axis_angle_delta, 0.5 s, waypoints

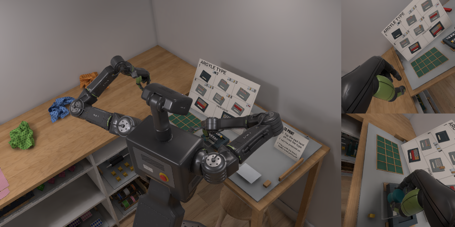R 390 53 79, 4 1 -100, 70 71 4, 12, tips 15 28 124, 16 64 125, 7 45 63, -10 43 56, -22 41 51. L 342 396 316, 0 -1 -100, -96 26 -1, 5, tips 15 -32 124, 16 -62 126, 6 -43 74, -10 -40 66, -21 -39 60. Base. Camera -663 -673 1438, 55 50 -67, 59 -80 -11

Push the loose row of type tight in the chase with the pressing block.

right position: 0.8 -0.2 -0.3; rotation: 0.17 0.35 -0.92 0.1; gripper: 0.0; thumb: 0.2 2.0 -0.6; index: 0.3 -1.9 -0.7; middle: 0.0 0.0 0.0; ring: 0.0 0.0 0.0; little: 0.1 -0.1 0.1
left position: 0.0 0.0 0.0; gripper: 0.5; thumb: 0.0 0.0 0.0; index: 0.0 0.0 0.0; middle: 0.0 0.0 0.0; ring: 0.0 0.0 -0.1; little: 0.0 0.0 0.0
base: 0.0 0.0 0.0
